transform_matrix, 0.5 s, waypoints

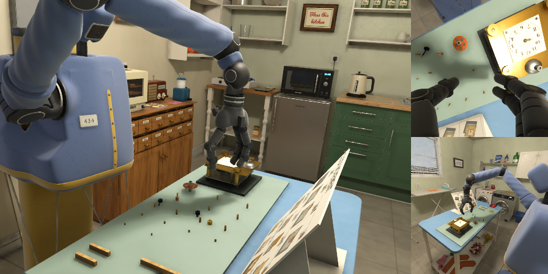R 670 68 134, -1 0 -100, 34 94 -1, 73, tips 0 -55 177, 15 40 178, -15 40 178. Base. Camera 1141 -782 472, -53 81 -26, 82 57 8
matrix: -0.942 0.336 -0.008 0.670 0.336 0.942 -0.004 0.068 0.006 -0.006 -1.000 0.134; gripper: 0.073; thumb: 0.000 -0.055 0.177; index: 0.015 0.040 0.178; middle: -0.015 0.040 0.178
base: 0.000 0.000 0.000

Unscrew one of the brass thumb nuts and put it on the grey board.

matrix: -0.685 0.729 -0.005 0.670 0.729 0.684 -0.004 0.108 0.000 -0.007 -1.000 0.142; gripper: 0.039; thumb: 0.000 -0.034 0.177; index: 0.015 0.026 0.178; middle: -0.015 0.026 0.178
